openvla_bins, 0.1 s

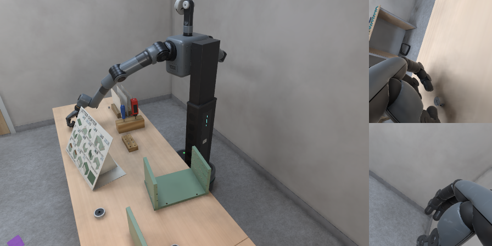R -61 -691 2224, -14 76 64, -50 -61 62, 36, tips 17 20 124, 26 73 125, 6 73 124, -15 73 121. L -773 34 1625, 8 97 21, 100 -8 -1, 14, tips 17 -26 108, 26 -67 109, 6 -44 75, -13 -40 67. Base. Camera 933, 3 -85 -53

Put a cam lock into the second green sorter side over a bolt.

128 128 128 128 128 128 97 128 128 128 128 128 128 128 128 128 128 128 128 128 128 128 128 128 128 37 128 128 128 128 128 128 128 128 128 128 128 128 128 128 128
